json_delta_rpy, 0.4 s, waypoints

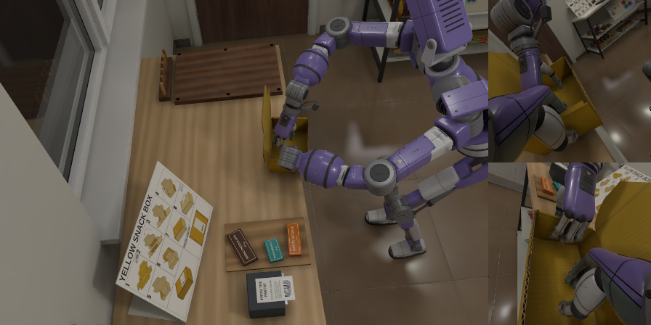R 585 -48 22, -9 -10 -99, 66 74 -13, 31, tips 15 25 124, 21 71 127, 4 70 125, -13 70 122. L 585 84 33, 0 0 -100, 8 100 0, 4, tips 16 -38 123, 22 -55 125, 5 -57 124, -12 -60 120. Base. Camera 729 1101 1429, 2 -61 -80, -100 6 -7

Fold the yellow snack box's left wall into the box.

{"right": {"position": {"x": 1.0, "y": -0.3, "z": -6.2}, "rotation": {"roll": -0.5, "pitch": 0.8, "yaw": 0.2}, "grip": 0.33, "thumb": {"thumb_x": 0.1, "thumb_y": 0.2, "thumb_z": 0.8}, "index": {"index_x": 0.7, "index_y": 0.4, "index_z": -0.2}, "middle": {"middle_x": 0.0, "middle_y": 0.1, "middle_z": 0.0}, "ring": {"ring_x": 0.0, "ring_y": 0.1, "ring_z": 0.0}}, "left": {"position": {"x": 3.8, "y": 1.5, "z": -7.3}, "rotation": {"roll": 0.3, "pitch": 0.1, "yaw": 0.1}, "grip": 0.00, "thumb": {"thumb_x": 2.7, "thumb_y": -27.9, "thumb_z": -13.5}, "index": {"index_x": -2.4, "index_y": 18.6, "index_z": -8.9}, "middle": {"middle_x": 0.2, "middle_y": 10.1, "middle_z": -5.0}, "ring": {"ring_x": 0.0, "ring_y": 0.5, "ring_z": -0.1}}, "base": {"forward": 78.7, "left": 0.0, "turn_left": 0.0}}
